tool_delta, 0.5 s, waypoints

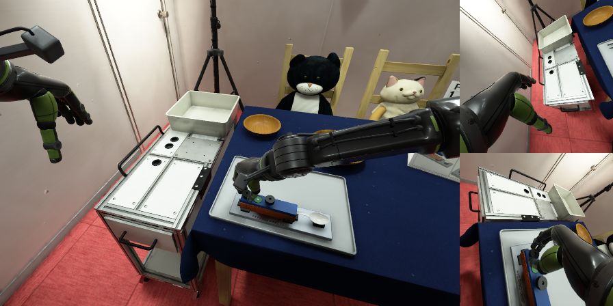R 45 444 371, -1 100 -1, -53 0 84, 19, tips 16 31 124, 24 64 125, 6 65 125, -10 43 56, -22 42 51. L -293 222 322, 0 100 0, 12 0 -99, 96, tips 15 12 123, 21 -106 124, 4 -106 125, -13 -107 122, -28 -104 102. Base. Camera 517, 0 63 77, 100 0 0

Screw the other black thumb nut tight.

R500500501499500620485t501510497i499496499m500494498r500500500l500500500 L499500500 B500500500
